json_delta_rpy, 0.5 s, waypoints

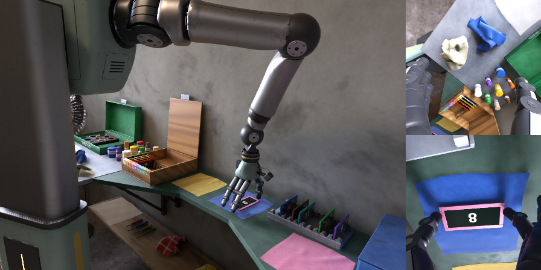R 288 -468 22, 0 0 -100, -85 52 0, 96, tips 0 -60 145, 23 95 135, 0 54 147, -23 95 135. L 368 371 303, -1 0 -100, 97 25 -1, 126, tips 0 76 145, 23 -74 147, 0 -74 147, -23 -74 147. Base. Camera -543 -585 454, 92 32 -24, 33 -94 2

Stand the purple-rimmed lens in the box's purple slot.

{"right": {"position": {"x": 0.5, "y": -0.7, "z": 2.4}, "grip": 0.81, "thumb": {"thumb_x": 0.0, "thumb_y": -1.0, "thumb_z": 0.0}, "index": {"index_x": 0.0, "index_y": 7.6, "index_z": -6.7}, "middle": {"middle_x": 0.0, "middle_y": 4.0, "middle_z": 0.0}, "ring": {"ring_x": 0.0, "ring_y": 7.3, "ring_z": -5.7}}, "left": {"position": {"x": 0.0, "y": 0.3, "z": -0.1}}, "base": {"forward": 0.0, "left": -0.2, "turn_left": 0.0}}
